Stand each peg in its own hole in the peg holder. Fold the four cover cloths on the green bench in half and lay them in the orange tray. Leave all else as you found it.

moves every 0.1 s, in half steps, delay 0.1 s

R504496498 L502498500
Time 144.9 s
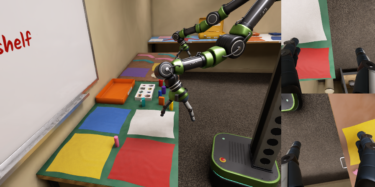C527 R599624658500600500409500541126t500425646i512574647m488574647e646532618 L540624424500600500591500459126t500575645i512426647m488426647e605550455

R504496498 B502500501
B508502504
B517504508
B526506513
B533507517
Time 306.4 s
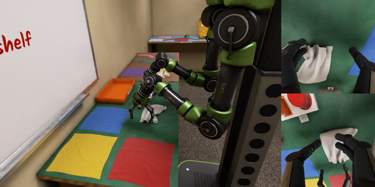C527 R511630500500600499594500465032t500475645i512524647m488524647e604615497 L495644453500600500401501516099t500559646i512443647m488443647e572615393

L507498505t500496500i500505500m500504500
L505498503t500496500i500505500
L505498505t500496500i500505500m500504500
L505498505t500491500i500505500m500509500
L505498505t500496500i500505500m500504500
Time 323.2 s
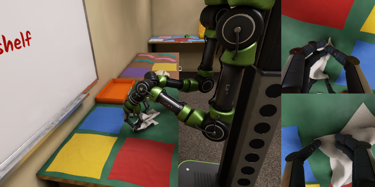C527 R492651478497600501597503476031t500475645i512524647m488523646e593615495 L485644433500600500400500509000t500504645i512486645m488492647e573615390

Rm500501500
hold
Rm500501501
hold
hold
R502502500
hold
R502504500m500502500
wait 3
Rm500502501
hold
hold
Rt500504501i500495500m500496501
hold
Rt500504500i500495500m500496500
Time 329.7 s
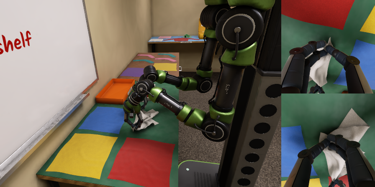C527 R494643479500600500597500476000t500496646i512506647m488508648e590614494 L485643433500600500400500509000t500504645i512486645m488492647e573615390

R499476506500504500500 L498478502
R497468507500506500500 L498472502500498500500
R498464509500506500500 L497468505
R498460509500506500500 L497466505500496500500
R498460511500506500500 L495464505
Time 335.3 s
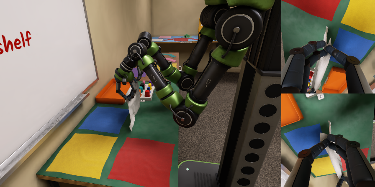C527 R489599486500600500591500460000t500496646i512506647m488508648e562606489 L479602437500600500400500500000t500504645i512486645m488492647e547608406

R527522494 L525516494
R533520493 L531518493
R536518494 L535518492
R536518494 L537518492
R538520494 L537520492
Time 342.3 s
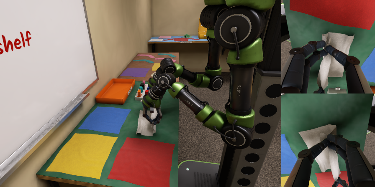C527 R517634480500600500596500472000t500496646i512506647m488508648e609614499 L509636430501600500401501513000t500504645i512486645m488492647e588613379

R473518506500500500500 L480516504
R477520505 L480518502
R477522505 L482522504
R480524504 L484522503
R480526504 L484524503
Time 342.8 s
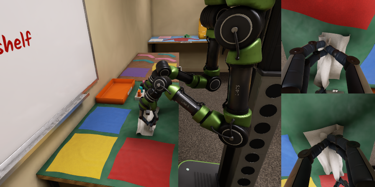C527 R511638481500600500596500472000t500496646i512506647m488508648e605615498 L504639431500600500401500513000t500504645i512486645m488492647e586614381

R480526504 L484524501
R480526504 L484524501
R480526504 L484524503
R480526504 L486524503
R482524504 L488522503
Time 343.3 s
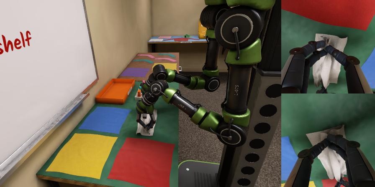C527 R507644482500600500596500472000t500496646i512506647m488508648e603615497 L500645432500600500401500513000t500504645i512486645m488492647e585614382

R484522503 L490520502
R488516503 L492514502
R492510502 L494510501
hold
R500502500
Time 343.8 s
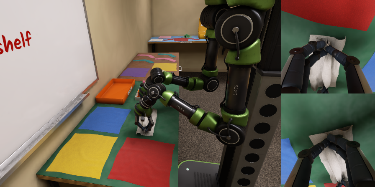C527 R503648483500600500596500472000t500496646i512506647m488508648e601615497 L498649433500600500401500513000t500504645i512486645m488492647e584614383

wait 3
Ri500493497 Lt500495498
Rt500506496i500496498m500495497 Lt500498498i500499500m500504498
Rt500495498i500504499m500503498 Lt500507500i500497501m500496499
Rt500485499i500512500m500510499 Lt500515501i500495501m500489500
Rt500483500i500514500m500512500 Lt500516501i500495501m500488500
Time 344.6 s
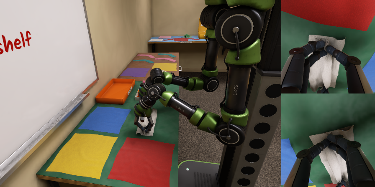C527 R503649483500600500596500472000t500494645i512507646m488508646e601615497 L498649433500600500401500513002t500507644i512484646m488491646e584614383

hold
Rt500494500
Ri500502500
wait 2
R502496500 L500496500
R500492500 L500492500
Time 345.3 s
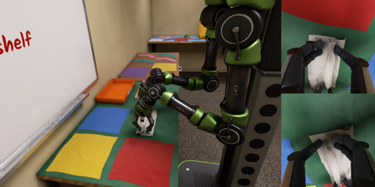C527 R503649483500600500596500472024t500479645i512520647m488520647e601615497 L498649433500600500401500513024t500521645i512480646m488480646e584614383

R500484500 L500484500
R498478500 L500478500
R500472500 L500472500
R502468500t500499500i500502500m500502500 L500468502t500502500i500498500m500498500
R509466494 L508468500
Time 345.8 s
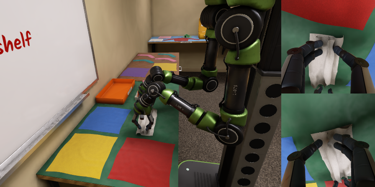C527 R503645483500600500596500472025t500478645i512520647m488520647e600615497 L497645433500600500401500513024t500521645i512480646m488480646e584614383

R522468489t500496500i500504500m500504500 L519468502t500504500i500495500m500495500
R537470482m500504500 L533472501t500504500
R550474477t500496500i500504500m500504500 L546474502t500504500i500496500m500496500
R554478474t500496500i500504500m500504500 L549478501t500504500i500496500m500497500
R552482476i500504500m500504500 L547480500t500503500m500497500
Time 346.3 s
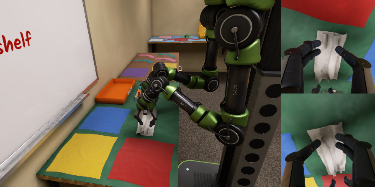C527 R508639480500600500596500472034t500474645i512525647m488525647e602615497 L503639433500600500401500513035t500526645i512475646m488475646e584614382

R541486481 L537486500
R528490486t500499500 L527490500
R515494493 Li500499500m500499500
L508498500
hold
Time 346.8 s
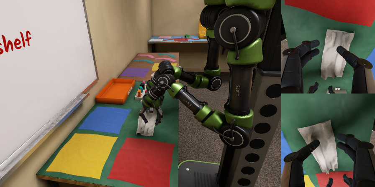C527 R515637476500600500596500472040t500471645i512528647m488528647e606615499 L509637433500600500401500513040t500529645i512472646m488472646e587614379

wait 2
R502504500i500499500m500499500 L502504500i500501500m500501500
R504510499500498498500 L500508500500502498500t500497500i500503500m500503500
R504520499t500504499i500497499m500497499 L500518500i500502500m500502500
R506528499499496496500t500503500i500497500m500496500 L500526500499504496500i500503500m500503500
R506534499t500502500i500498500m500498500 L500534500499504496500t500498500
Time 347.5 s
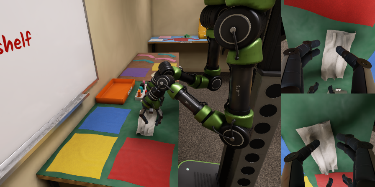C527 R515639476501600500596499473035t500474645i512526646m488526646e607614499 L509640433501600500401501514035t500526645i512474646m488474646e588614379

R506536499500496498500t500504499i500496499m500496499 L500538500499506496500t500495499i500504499m500504499
R506536499500496498500t500500501i500499500m500499500 L500536500t500499500i500500501m500500501
R504534499500496498500t500503500i500498500m500497500 L500532500t500497500i500502500m500502500
R504528499i500498501 L502528500500502500500t500499501
R502524500i500499500 L502524500t500498499m500502499
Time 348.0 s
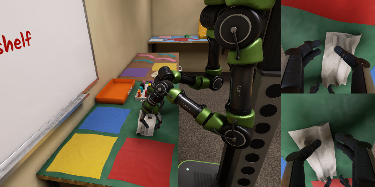C527 R516647476503600500597497476029t500477645i512523646m488522646e610614500 L508647433503600499401503517029t500523645i512477646m488477647e589613378

R502520500t500506498i500496499m500496499 L502522500t500501500i500500501m500501500
R502518500t500500501i500499500m500499500 L502518500t500501500i500501500
R502516500 L502514500
R502512500t500498501m500501501 L502510500
R502506500t500499500
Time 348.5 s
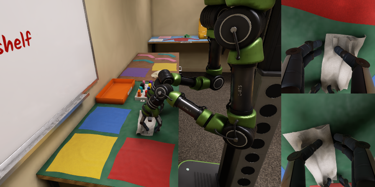C527 R516650476503600500597497476027t500478646i512522646m488521646e610614500 L508650433503600499402503517028t500523645i512478647m488478646e589613378

hold
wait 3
R502502500 L502502500
R502504500 L502504500
R502506500 L502506500
R502506500 L502506500
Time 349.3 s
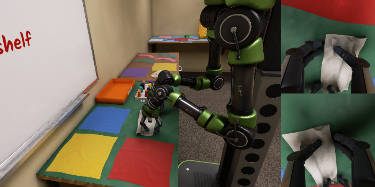C527 R516651476503600500597497476027t500477646i512522647m488521647e611614500 L508651433503600499402503517028t500523645i512478646m488478646e590613377

R502506500 L502506500
hold
Lt500500501
Rt500501500i500499500m500498500 L502504500t500499500i500501500m500501500
R500504500t500505499i500496499m500495499 L500504500t500496499i500504499m500504499
Rt500501500i500499500m500499499 Lt500501500i500501500m500501500
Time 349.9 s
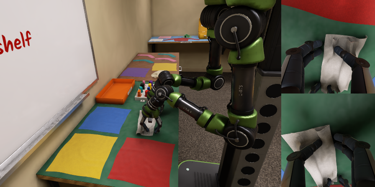C527 R516652476502600500597498476027t500478645i512522647m488521647e611614501 L508652433502600499402502517027t500522645i512478646m488478646e590613377

R500504500t500503499i500497499m500497499 L500504500t500497500i500502500m500502500
R500504502t500501501i500498501m500498501 L500502500t500499501i500502501m500502501
Rt500500501i500499500m500499500 Lt500497501i500504500m500504500
R500504500t500504499i500497499m500497499 L500504500t500497501i500505500m500505500
R500504500t500503501i500496500m500497500 L498504500t500496501
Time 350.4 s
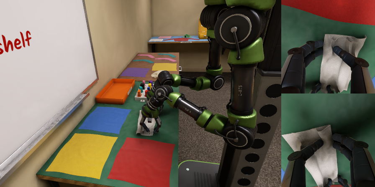C527 R516652476502600500597498476020t500481645i512518647m488517647e611614500 L508652433502600499402502517022t500520645i512482647m488482647e590613378

R498504500t500503501m500496501 Lt500496500i500505500m500505500
Rt500503501i500497501 Lt500495500i500505500m500505500
Rt500504500i500496500m500495500 L502504500t500495500i500505500m500505500
R500506502t500504500i500495500m500494499 L500504500t500495500i500505500m500505500
Rt500505500i500495500m500493499 Lt500495500i500505500m500505500
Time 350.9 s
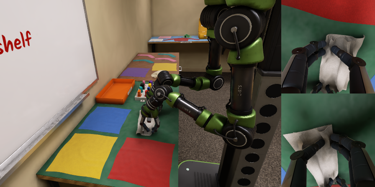C527 R515652476502600500597498476013t500484645i512514647m488514647e610614500 L507652434502600499402502517010t500515645i512488647m488488647e589613378

R498504502t500504500i500495500 L500506500t500495500i500505500m500505500
Rt500504500i500495500m500495500 L500506500t500495500i500506500m500505500
R500504500t500499500i500495500m500495500 L500504500t500495500i500507499m500505500
Ri500494500m500495500 L498504500t500495500i500502499m500505500
R498506500i500494499m500494499 Lt500495500m500505500
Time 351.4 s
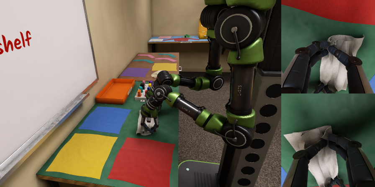C527 R515652476503600500597497476002t500489645i512508647m488507647e610614500 L507651434503600499402503517000t500509646i512492648m488495647e589613379

R495504503i500496499m500494499 L496506499
Rt500503499i500496498m500497498 L496506499t500496498i500506498m500505498
Rt500507498i500493497m500496498 L496506501t500492496i500509497m500508496
R496504501m500496497 Li500509497m500509496
Rt500506498 L498504500
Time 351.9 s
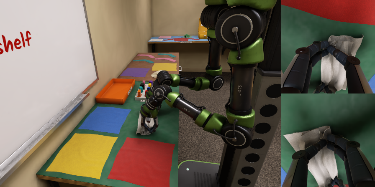C527 R515652477503600500597497476000t500489645i512505647m488503646e609614500 L507651434503600499402503517000t500506646i512494647m488495648e588613379

Rm500495498
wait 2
R498500500 L498500500
R498498500i500495498 L496498501
R498490500 L496492501
R498484498500500502500 L496486501500500502500
R500478498 L498480502
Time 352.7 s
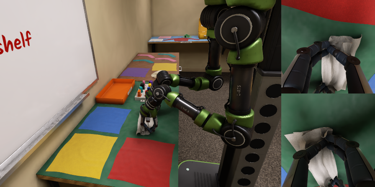C527 R514651477503600500597497476000t500490644i512504646m488503646e609614500 L506651434503600499402503517000t500506646i512496646m488495648e588614379

R500476498 L500478502
R500476498500500502500 L500478502500500502500
R500476498499500504500 L500478502501500504500
R500476498 L498478502
R500478498 L498480502
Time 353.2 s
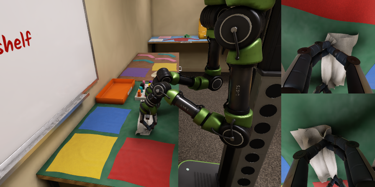C527 R513647476501600500597498476000t500490644i512504646m488502646e608614499 L505647434502600500402502517000t500506646i512497646m488496648e587614380

R500482498 L498484502
R500486498 L500488502
hold
R502496500
hold
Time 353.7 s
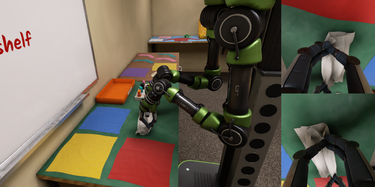C527 R513643476500600499597499476000t500491644i512504646m488502646e607614499 L505644435501600500402501517000t500506646i512497646m488496648e586614380

hold
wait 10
L502502500
L504506499500500502500
L504510499
L506514499
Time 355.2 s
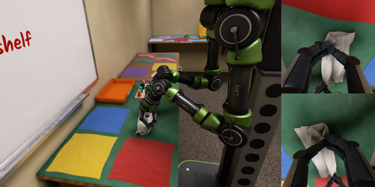C527 R513643476501600499597499476000t500491644i512504646m488502646e607614499 L505645435500600500402500517000t500506646i512497646m488496648e586614380

L506516499
L506518499
L506516499
L504512499
hold
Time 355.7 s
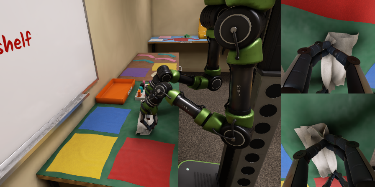C527 R513643476501600499597499476000t500491644i512504646m488502646e607614499 L506648434500600500402500517000t500506646i512497646m488496648e588614379

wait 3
Lt500495497i500502499m500506497
Lt500503499i500494500m500497498
Lt500513500i500485501m500487499
Lt500516500i500484500m500486499
Li500487501m500486501
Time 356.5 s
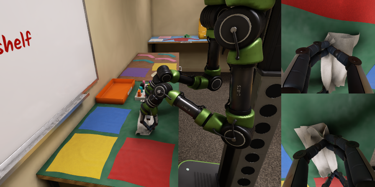C527 R513643476501600499597499476000t500491644i512504646m488502646e607614499 L506649434500600500402500517000t500509645i512492646m488493646e588613379

Lm500492500
hold
hold
Li500499500
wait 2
L502502500
L504504499
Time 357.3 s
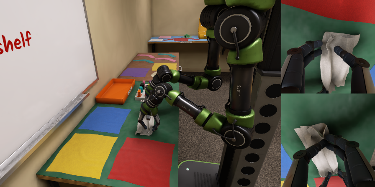C527 R513643476501600499597499476000t500491644i512504646m488502646e607614499 L506649434500600500402500517026t500522645i512479647m488479646e588613379

L506508499500500502500
L506512499
L506512501
L504510501
hold
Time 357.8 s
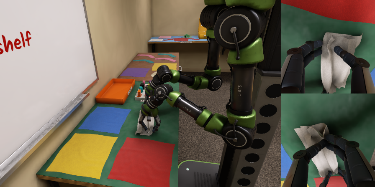C527 R513643476501600499597499476000t500491644i512504646m488502646e607614499 L506650434499600500402499517026t500522645i512479647m488479646e589613378

hold
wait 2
L502500500
L502502500
hold
L502502500t500497500i500505499m500503500
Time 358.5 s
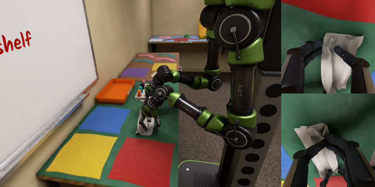C527 R513643476501600499597499476000t500491644i512504646m488502646e607614499 L507651435499600500402499517026t500522645i512479647m488479646e589613377

Lt500496500i500506499m500504500
Li500505500m500504500
L502502500t500496500i500504500m500504500
Lt500496500i500504500m500504500
L502504500t500496500i500505500m500504500
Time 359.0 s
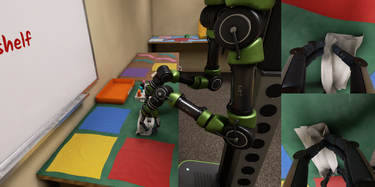C527 R513643476501600499597499476000t500491644i512504646m488502646e607614499 L507652435499600500402499517017t500518645i512485646m488484646e590613377

Lt500496500m500504500
L504502499t500496500i500504500m500504500
Lt500496500i500505500m500504500
Lt500496500i500505500m500505500
Lt500501500i500505500m500505500
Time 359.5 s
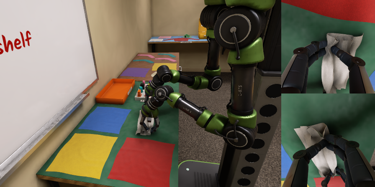C527 R513643476501600499597499476000t500491644i512504646m488502646e607614499 L507652435499600500402499517008t500514646i512491647m488489647e590613377

Lt500501500i500506500m500505500
Li500506500m500505500
Li500506499m500505500
Li500506499m500506500
Lt500498499i500503498m500501499
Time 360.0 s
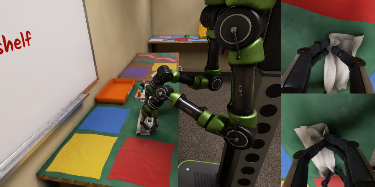C527 R513643476501600499597499476000t500491644i512504646m488502646e607614499 L507652434499600500402499517004t500516646i512495648m488495647e590613377

L500502498t500494498i500505498m500503498
Lt500491497i500506497m500505497
hold
Lt500494498
hold
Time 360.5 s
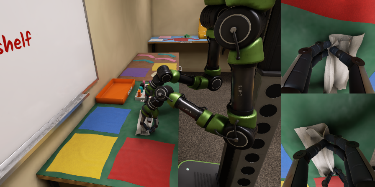C527 R513643476501600499597499476000t500490644i512504646m488502646e607614499 L507652434499600500402499517000t500512644i512499646m488498646e590613377

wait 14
L502498502
R502498500 L500494502
R502496500502500502500 L500488502
R502494500 L498484502
R502494500 L498478502
R502494500 L498474502
R502492500 L498470502
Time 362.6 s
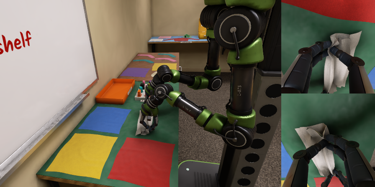C527 R513643476500600500597500476000t500491644i512504646m488502646e607614499 L506649435499600500402499517000t500512644i512499646m488498646e589613378

R502492500 L498470502500500498500
R502488498 L498468502
R500484498 L497466503
R498476500 L494462501
R496470501 L494458501
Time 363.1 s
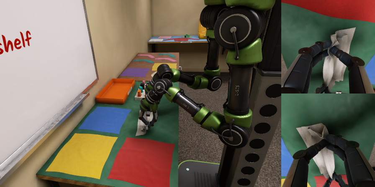C527 R513641476500600500597500476000t500491644i512504646m488502646e607615499 L506643435500600500402500517000t500512644i512499646m488498646e587614380

R494460501500502500500 L492454502500498500500
R492454502 L490452502
R492450502 L490450502
R492450502500502500500 L489448505500498500500
R492450502 L491448504
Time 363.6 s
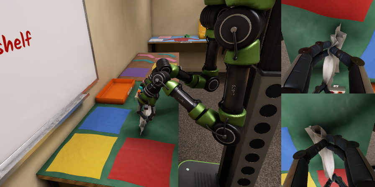C527 R511632476500600500597500475000t500490644i512504646m488502646e602615497 L503633436500600500401500516000t500512644i512499646m488498646e582614384

R491448504502502500500 L489448505500496500500
R491450504502502500500 L490448502
R490450502500504500500 L488448503
R488452503 L486450503
R482454504 L480454504500498500500
